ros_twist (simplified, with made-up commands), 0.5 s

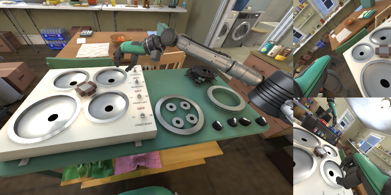R 616 8 947, 21 39 -90, 34 83 44, 26, tips 15 26 125, 21 67 125, 4 66 125, -12 67 122, -28 69 109. L 517 380 1024, 0 0 -100, -100 0 0, 96, tips 15 12 123, 21 -106 124, 4 -106 125, -13 -107 122, -28 -104 102. Base. Head -10 33. Camera 192 -15 1194, 67 -14 -73, -17 -98 4

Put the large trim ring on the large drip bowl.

right_twist: {linear: {x: 0.000, y: 0.000, z: 0.004}, angular: {x: 0.00, y: 0.00, z: 0.00}}
right_gripper: {position: 0.037}
right_thumb: {thumb_x: 0.000, thumb_y: -0.034, thumb_z: 0.003}
right_index: {index_x: -0.004, index_y: 0.038, index_z: 0.005}
right_middle: {middle_x: 0.001, middle_y: -0.030, middle_z: -0.032}
right_ring: {ring_x: 0.001, ring_y: -0.029, ring_z: -0.021}
right_little: {little_x: 0.004, little_y: -0.017, little_z: -0.008}
left_twist: {linear: {x: 0.000, y: 0.000, z: 0.000}, angular: {x: 0.00, y: 0.00, z: 0.00}}
left_gripper: {position: 0.096}
left_thumb: {thumb_x: 0.000, thumb_y: 0.000, thumb_z: 0.000}
left_index: {index_x: 0.000, index_y: 0.000, index_z: 0.000}
left_middle: {middle_x: 0.000, middle_y: 0.000, middle_z: 0.000}
left_ring: {ring_x: 0.000, ring_y: 0.000, ring_z: 0.000}
left_little: {little_x: 0.000, little_y: 0.000, little_z: 0.000}
cmd_vel: {linear: {x: 0.000, y: 0.000}, angular: {z: 0.000}}
head: {pan: 0.00, tilt: 0.00}
